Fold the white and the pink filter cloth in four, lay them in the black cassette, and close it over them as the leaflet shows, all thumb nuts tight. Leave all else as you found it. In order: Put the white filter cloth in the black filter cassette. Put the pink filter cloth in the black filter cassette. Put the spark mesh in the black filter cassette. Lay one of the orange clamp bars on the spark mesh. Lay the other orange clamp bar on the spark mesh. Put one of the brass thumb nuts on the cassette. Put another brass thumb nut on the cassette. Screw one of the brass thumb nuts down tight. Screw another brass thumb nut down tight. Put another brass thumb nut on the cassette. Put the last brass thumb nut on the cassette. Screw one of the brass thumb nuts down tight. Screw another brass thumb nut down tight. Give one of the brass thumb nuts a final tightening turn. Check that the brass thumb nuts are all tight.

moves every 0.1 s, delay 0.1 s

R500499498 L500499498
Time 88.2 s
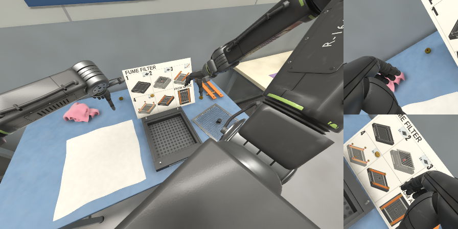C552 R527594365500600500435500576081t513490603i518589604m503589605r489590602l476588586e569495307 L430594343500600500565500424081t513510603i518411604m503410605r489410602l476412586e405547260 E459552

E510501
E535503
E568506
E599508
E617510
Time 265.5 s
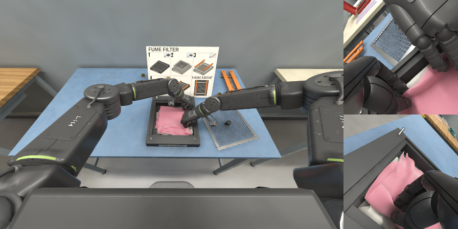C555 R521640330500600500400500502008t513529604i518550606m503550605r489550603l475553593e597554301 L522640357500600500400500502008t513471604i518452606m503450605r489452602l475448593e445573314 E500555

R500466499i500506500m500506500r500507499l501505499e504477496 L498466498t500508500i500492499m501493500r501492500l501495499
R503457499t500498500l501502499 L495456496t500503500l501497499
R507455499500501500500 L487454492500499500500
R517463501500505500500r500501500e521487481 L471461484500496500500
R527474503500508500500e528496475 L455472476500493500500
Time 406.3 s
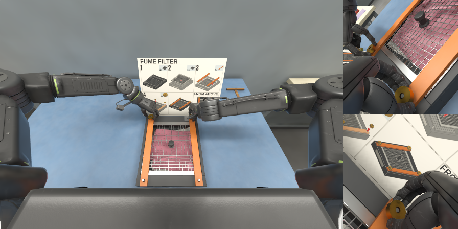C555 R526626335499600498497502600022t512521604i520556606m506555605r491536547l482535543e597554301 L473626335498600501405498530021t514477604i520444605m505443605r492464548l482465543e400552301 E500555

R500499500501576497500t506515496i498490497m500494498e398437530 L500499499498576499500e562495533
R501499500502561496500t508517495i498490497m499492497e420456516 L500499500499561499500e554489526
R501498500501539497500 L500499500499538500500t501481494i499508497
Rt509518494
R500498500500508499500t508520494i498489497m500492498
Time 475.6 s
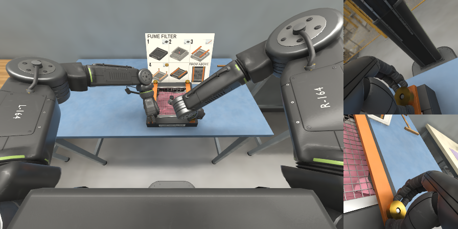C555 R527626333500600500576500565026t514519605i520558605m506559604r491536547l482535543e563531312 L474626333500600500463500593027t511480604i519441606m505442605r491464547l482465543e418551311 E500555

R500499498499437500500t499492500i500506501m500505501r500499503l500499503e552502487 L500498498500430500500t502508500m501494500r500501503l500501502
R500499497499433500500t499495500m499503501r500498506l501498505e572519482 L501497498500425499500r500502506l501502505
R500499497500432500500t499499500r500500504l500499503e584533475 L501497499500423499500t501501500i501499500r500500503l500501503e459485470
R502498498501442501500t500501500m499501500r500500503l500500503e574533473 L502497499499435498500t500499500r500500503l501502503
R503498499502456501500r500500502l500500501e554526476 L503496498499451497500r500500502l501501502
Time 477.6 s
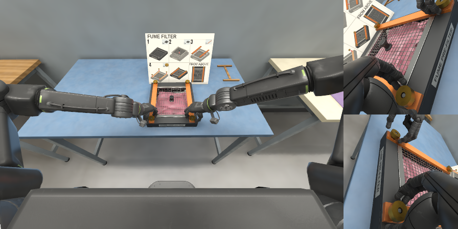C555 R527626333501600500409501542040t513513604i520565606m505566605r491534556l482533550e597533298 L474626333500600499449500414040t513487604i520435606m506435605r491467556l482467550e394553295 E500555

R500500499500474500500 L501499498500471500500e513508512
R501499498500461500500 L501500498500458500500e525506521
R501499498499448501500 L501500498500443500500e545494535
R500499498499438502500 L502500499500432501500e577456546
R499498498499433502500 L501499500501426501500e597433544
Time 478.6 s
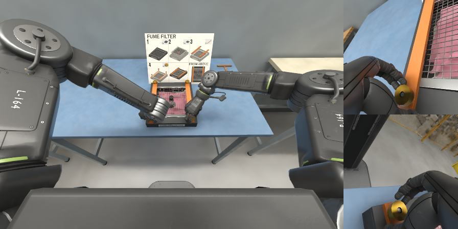C555 R526626333500600500430499428040t513513604i520565606m505566605r491534556l482533550e591556305 L473626332501600500574499433040t513487604i520435605m506435605r491467556l482467550e433534313 E500555

hold
R500499499
L500500499
Rt500504500i500495500m500496500 Lt500496500i500504500m500503500
R499501499500501500500t500510500i500490500m500491500 L499502499t500490500i500509500m500509500
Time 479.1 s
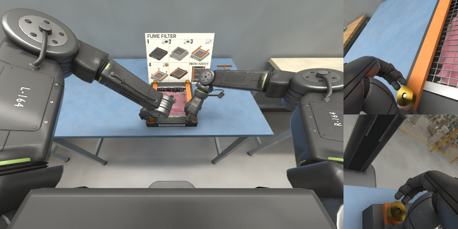C555 R526625333500600500437500422040t513513604i520565606m505566605r491534556l482533550e589556306 L474625333500600500581500441040t513487604i520434605m506435605r491467556l482467550e437532313 E500555

R499502499t500503500i499498500m500499500 L499503499500501500500t500497500i500501500m500501500e505498500
R500502499500502500500t501515497i499493498m500494498r500500498l500500499 L499502499500502500500t501486497i500506499m499506499r500500498l501500499
R500501499t500501500i500496500m500497500r501500500l500499500 Lt500498500i500503500m500502500r500500499l501500500
R500500499500502500500t500498500 L500500499500502500500t500502500i500504500m500504500
R499500498500507500500t500504500i500498500m500499500r500500501 L499500499500508500500t500501500i500499500m500499500r500500501
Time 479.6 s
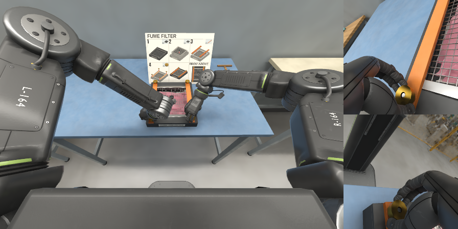C555 R526626333500600500436500423024t513521604i520558605m505559604r492534555l482533550e589556306 L473626332500600500580500440025t513479604i520441605m505442604r491467555l482467550e438531313 E500555

R499500499500520500500t502522494i498491497m500492497r499501498l501501498e511496494 L499500499500528500500t501483495i499507498m500506498r500500499l500500499
R500500499500534500500t504535485i497484493m500485493r500500497l501500498 L500500499500548500500t503468487i498515495m499514494r500500497l500500498
R500500499501545500500t505538481i497480492m499483492l501500498 L500500499500562500500t504462481i498520493m499518492e461493490
R499500500501550500500t506535482r500500498l500500498 L499500498500569499500l501500498e435509485
R498500501500552500500m499482491r500500498 L499500498500572499500t503464482i498520493m500518492r500500498l501500498e418524479
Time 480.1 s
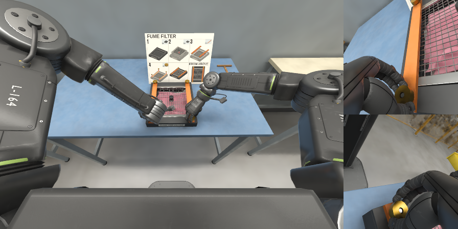C555 R526626333500600500417500445020t511524604i522556605m505558605r492534553l482533548e594555303 L473626333500600500550500413021t515476603i519443605m504444604r492467553l482467548e432529311 E500555

R497500502500552500500t507532484m501482492r500500498l500500498 L499500499500573499500t502465482r500500498e410534470
R498500503501553501500t506530486i494485494m502484494r500500498l501501498 L498500499501573499500r500500498l500500498e420535465
R498500504501553501500t505526488i493488495m502485495r500500498e509474490 L498500499501572499500e436527465
R498500505501551501500t503524489i494492496m501486495r500500498l500501498e507482492 L498501499501570499500t501468484i498520493r500500498l500500498e462510475
R498499506501547502500t504521491i494494497m501485496r500500498e511504490 L499501499500566498500t500470485i498520493r500499498e493484490
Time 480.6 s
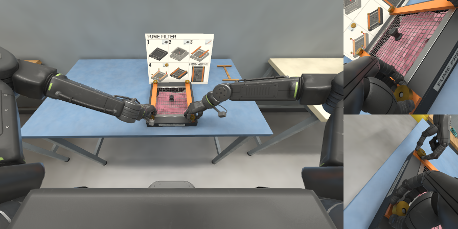C555 R527627333502600499402502518015t511528603i524550604m504561604r492534550l483534545e604546297 L474626334498600499449498414019t515474603i519442605m502442605r492467550l482467545e400539301 E500555

R498499509501539502500t505520492i495496498r500501498e511515491 L500500500500554497500t499472486l500499498e511472500
R500499507501530501500t499520490i497496498m500483495l500501499e510518492 L500500501500539497500t499473487r500499499e515477504
R502499506502523500500t498520490i497494498 L500500502502527498500r500499499e504497502
R503499505502518500500t497523489i497490497m500483495r499501499 L501500501502522499500l500499499
R503499506501517500500t496520491 L501500501501521499500
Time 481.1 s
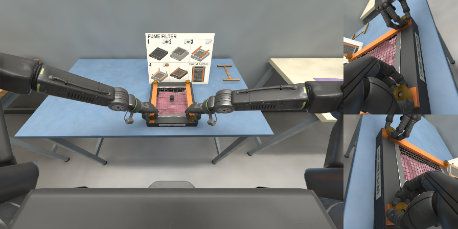C555 R526626332500600499418501557009t520532601i520549603m504558604r492535548l482535543e607550294 L473626333500600499409499458019t515473603i519442605m502442604r492466548l482466543e403533300 E500555

R503499505501516500500t495517493 L500500500499521500500t497473487i498519493m502519492r500499499
R504500505501517499500t493512496i498494498m501486495r500501499 L500500500499522500500i498518494m502517493
R505500504501525499500t493505498i499499499m501491497l500500499 L500500500499534500500t495474488
R505500504500534499500t492501500i499501500m501493498 L500500499499548500500t495475489i498517494m501517493r499499500
R505500504501532500500t492498501i499502501m501494499 L501500499499545499500t494476489m501516493
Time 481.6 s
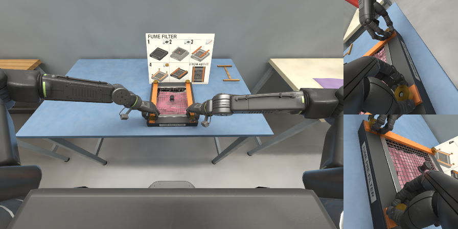C555 R526626333500600499436500577008t521533602i520549604m504558605r492536547l482535543e608556293 L474626333499600500400499494019t516474604i520442605m504442605r492464547l482465543e397549299 E500555

R505500504501522500500t493497501i499502501m501494499l500500501 L501500498499530498500t494477490i498516495
Rt493497501i499503501m500495499r500500502 L501500498499515498500
Rt492498501m500498500r500499503l501499502 Lt493475489
Rt492499500i500499499r500499503l501499503 Lt492473488i497517494
Rt493501499i500498499r500499502 Lt492472487m500517493
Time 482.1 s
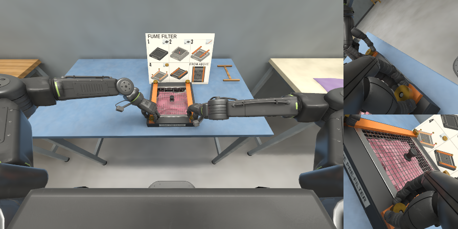C555 R526626333499600500455500590016t521527604i520553605m506557606r492536548l482535543e607559293 L474626333500600500403500526020t517475604i520443605m504443604r491464547l482465543e399554299 E500555

Rt494502499 Li498517494
R504501500500501499500t495507498i499497499m499497499r500500501 Lt493471486i498518494m500518492
R504501500500506499500t496514496i499494499m499494498 L501500499500506500500m501518492
R504501500500513499500t497521492i498490497m499490496r500501499l500500499e495502505 L501500499500513500500t493471486
R504501501500518499500t498521492i498489497m499489496r500500498l500500498e493504507 L501500499500519500500t492471486
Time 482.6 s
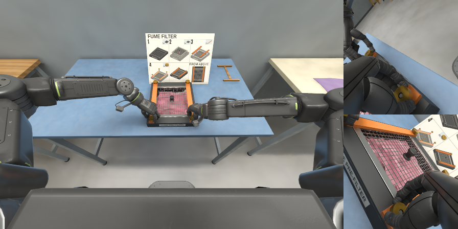C555 R526626333499600500457500590016t520527604i520553605m505558606r492535551l482534546e607559294 L474626333500600500404501527019t516475604i519443605m503443605r491464547l482465543e399554300 E500555

R504501501500521499500t497517493i498490496r500500498e490505509 L501500499500522501500
R504501501500517499500t497514495i499492497m500491497r500501498 L501500499500518501500
Rt497511496i499494498m500493498l500501499
R505501500500506499500t497510497i499495499m500494498 L500500499500506500500t489471486
Rt497508498i499496499r500500499l500501499
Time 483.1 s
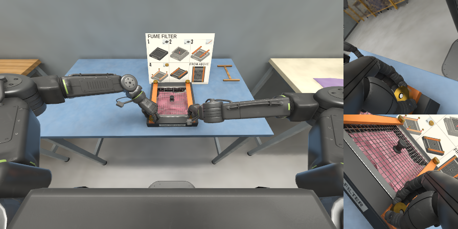C555 R526626333500600500478500597015t520528604i520552605m506558606r492536548l482535544e603561296 L474626333500600500412500548020t518475604i518443605m504443605r491464547l482465543e402556302 E500555

Rt498507498i499496499m499495499
Rt498507498i499497499
Rt498506498m499496499 Lt494474488i500516495m501515493
Rt499502500i500499500m500498500 Lt495489497i500507499m501507498
Rt500499500i499500500m501500500 Lt500501500i499500500m500499500
Rt500499500i500501500m500501500 L500500498i499499500
Rt499499500i500501500m500502500 Lt498502500i499498500m500498500
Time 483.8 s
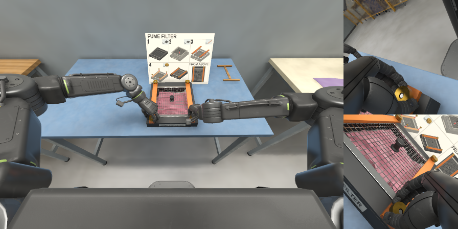C555 R526626333500600500479500598019t521525604i521555606m506559606r492536547l482535543e603561296 L474626333500600500413501549023t520476604i518441605m504441605r491464547l482465543e402556302 E500555

Rt499498500i500501500m500503500 Lt498502500i500498500m500499500
Rt498495500i499504500m500505500r500500501 Lt498505500i500495500m500496500
Rt494488500i500511499m500511499r500498502l500499501 Lt496513501i501489500m501490500r500500503l500501501
Rt493487500i499513499m499511499r500498505l500498504 Lt495512501i502487500r500502505l500502504
Rt494492500i499511499m499509499r500499504l501497504 Lt496507500i502495500m501496500r500501503l500501503
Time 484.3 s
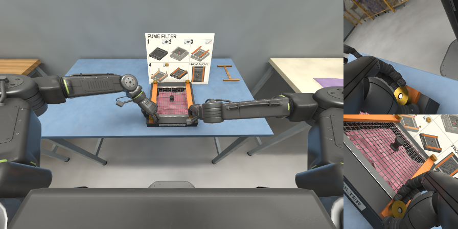C555 R526626333500600500479500598034t518517604i521562605m506567605r492535549l482535543e603561296 L473626333500600500413500550039t517485604i518433605m504434605r491464549l481466543e402556302 E500555

Rt497498500i499507499m499505500r500500503l501499504 Lt497502500i501501500r500501504l501501505
Ri499504500r500500502l501500503 L500497499r500501504
R500499499t499501500i500499501m500501501 L500493499r501501503l501500503
R500498499i500496501m500500501r500500502 L500484501e500490501
R500498499500499500500m500499501l500500501 L499474504500499500500r500500501l500500501
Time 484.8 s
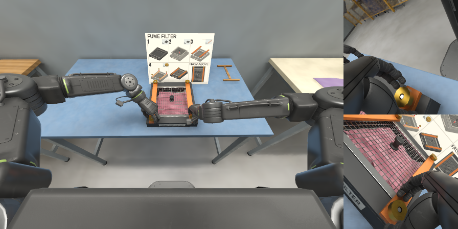C555 R527626333500600500480500598046t513513604i519570605m505572605r492534553l482533549e603561296 L474625333500600500413500550045t513489605i519432605m505432605r492466555l482467549e402556302 E500555

R500498499500490500500i500497500m500498501r500500502l500500501 L497470516500486500500
R500498499500478500500m500496500 L494471529500468501500
R500498499500466500500m500495500 L492477544500451501500e491482492
R500498499500458501500 L490482555500440500500e495477494
R500499499500454501500m500497500 L488486562501434500500
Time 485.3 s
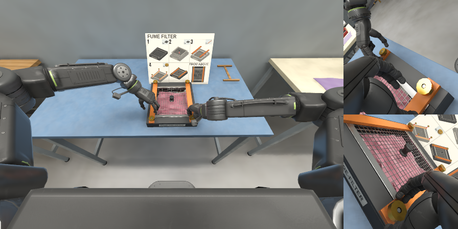C555 R526626333501600499457501590042t513513604i520567605m505568605r492534555l482533550e606559294 L472616342499600499402499518045t513489605i519432605m505432605r491466555l482467550e400550300 E500555

R501498500500453501500e502471498 L488487565501431500500e504480500
R501498500500454501500e496470503 L488488565502430500500e517470507
R501498501500457502500m501500500e494478505 L490490563502430499500e524474512
R500498502501468502500 L495494559502431499500e530484517
R500498502501481502500 L500498553503432499500e536494521
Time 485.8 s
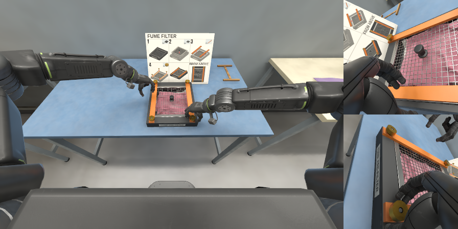C555 R527626333501600499413502549040t513513604i520567605m505565605r492534555l482533550e607550293 L467612367499600497427497432045t513489605i519432605m505432605r491466555l482467550e403540301 E500555

L504503550503432500500e547501526
L506505549504431501500e558505528
L507508548504430501500e570514530
L507509547504431501500e577527528
L506514542503444501500e572540522
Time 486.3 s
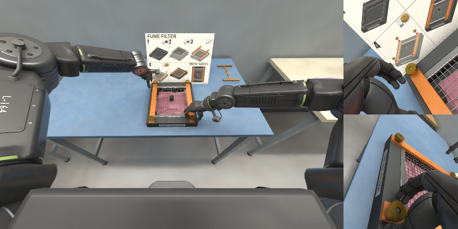C555 R527626333500600499408500538040t513513604i520567605m506566605r492534555l482533550e606548293 L468614387501600497510497401045t513489605i519432605m505432605r491466555l482467550e421540311 E500555

L505520537502464501500
L502519526502481501500
R498499498 L500514514
hold
hold
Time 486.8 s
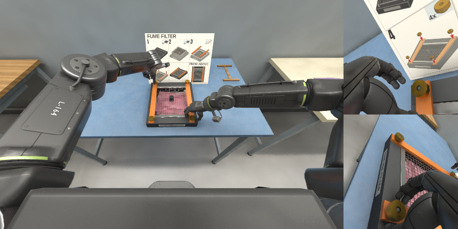C555 R526626333500600499408500538040t513513604i520567605m506566605r492534555l482533550e606548293 L470620399501600499549499413045t513489605i519432605m505432605r491466555l482467550e442553316 E500555

hold
hold
L504502505
L508504510
R499500499 L510508511
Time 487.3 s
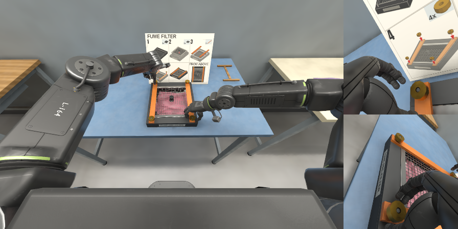C555 R526626333500600499408500538040t513513604i520567605m506566605r492534555l482533550e606549293 L470621401500600500550500413045t513489605i519432605m505432605r491466555l482467550e444554316 E500555

L509510509
L505513504
R499500499 L502513501
L499509499
hold
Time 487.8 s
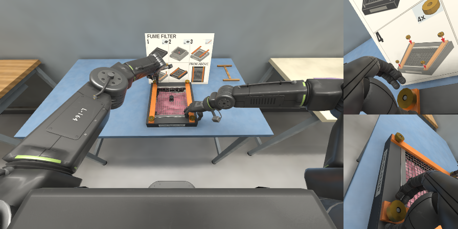C555 R526626333500600499408500538040t513513604i520567605m506566605r492534555l482533550e606549293 L473626404500600500550500413045t513489605i519432605m505432605r491466555l482467550e454562315 E500555

hold
hold
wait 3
L499499496
hold
hold
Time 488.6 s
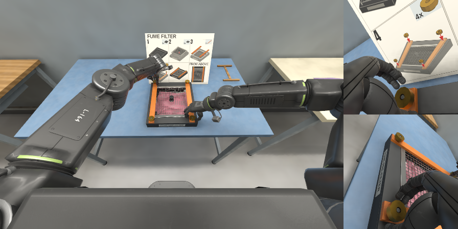C555 R526626333500600499408500538040t513513604i520567605m506566605r492534555l482533550e606549293 L473626404500600500550500413045t513489605i519432605m505432605r491466555l482467550e454563315 E500555

L498498497
hold
hold
hold
Rt500502500i500498500m500497500 L499499497500501500500t500497500i500503500m500503500
R499499498500501500500t500508500i500492500m500492500 Lt500492500i500508500m500508500
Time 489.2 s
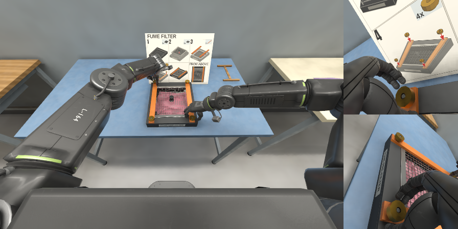C555 R526626333500600499408500538040t513513604i520566605m506566605r492534555l482533550e606549293 L473626404500600500550500413045t513489605i519432605m505432605r491466555l482467550e453562316 E500555

R499499498500502500500t500511500i500488500m500489500 L499499497500502500500t500488500i500512500m500512500
Rt500505500i500498500m500498500 L499499498500502500500t500494500i501506500m500506500
R499500499500502500500t501517495i499493498m499493497r500500498l500500499 L499499498500502500500t500489498i500505499m500505499r500500499l500500499
R499500499500503500500t503530487i498486495m499486493l500500498 L499499497500503500500t502477492i499511497m500510496r500500497l500500498
R499500499500508500500t505537481i498481493m499481491r500500497 L499499497500508500500t502474490i498513496m500512495l501500498
